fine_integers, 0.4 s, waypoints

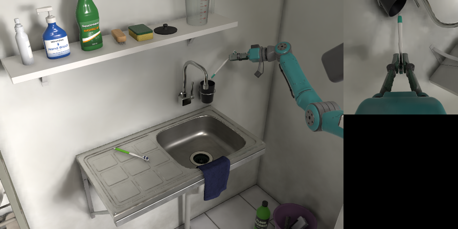R 1213 -198 1128, 78 57 -24, -36 74 58, 9. Camera 87 851 1790, 71 -44 -54, -54 -84 -2
121279,-19826,112809,43,19089,8809,895

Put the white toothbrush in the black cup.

122689,-15800,109419,-1804,20265,6822,29
